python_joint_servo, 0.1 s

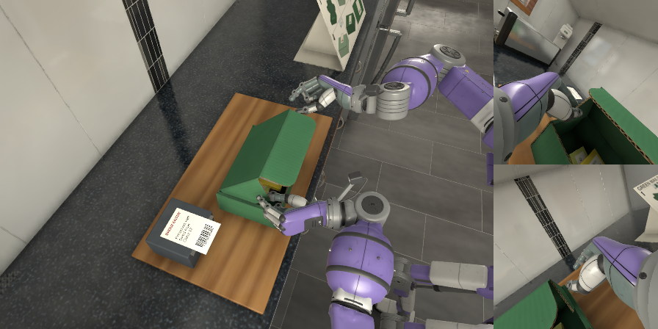R joints 121 55 -74 127 26 -82 141, 606 -152 176, 74 49 -46, 61 -78 15, 17, tips 15 25 124, 16 69 125, 6 44 75, -10 40 66. L joints 114 38 -86 127 0 -108 165, 595 111 131, 92 -30 -24, -33 -93 -13, 0, tips 16 -41 124, 17 -53 125, 6 -46 63, -10 -43 55. Torso joints 331. Base. Camera 478 434 732, 25 -53 -81, -92 -39 -4
right.servo_j([2.108, 0.961, -1.299, 2.222, 0.458, -1.423, 2.459])
right.gripper.move(0.017)
right.move_thumb(0.015, 0.025, 0.124)
right.move_index(0.016, 0.069, 0.125)
right.move_middle(0.006, 0.044, 0.075)
right.move_ring(-0.010, 0.040, 0.066)
left.servo_j([1.997, 0.663, -1.502, 2.221, -0.005, -1.888, 2.872])
left.gripper.move(0.000)
left.move_thumb(0.016, -0.041, 0.124)
left.move_index(0.017, -0.053, 0.125)
left.move_middle(0.006, -0.046, 0.063)
left.move_ring(-0.010, -0.043, 0.055)
torso.move(0.331)
base.move(0.000, 0.000, 0.000)

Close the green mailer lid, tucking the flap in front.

right.servo_j([2.181, 0.933, -1.297, 1.982, 0.662, -1.192, 2.121])
right.gripper.move(0.028)
right.move_thumb(0.015, 0.017, 0.124)
right.move_index(0.016, 0.077, 0.125)
right.move_ring(-0.010, 0.040, 0.065)
left.servo_j([1.989, 0.661, -1.507, 2.213, 0.003, -1.876, 2.869])
left.move_thumb(0.016, -0.072, 0.108)
left.move_index(0.023, -0.020, 0.105)
left.move_middle(0.006, -0.045, 0.063)
torso.move(0.334)
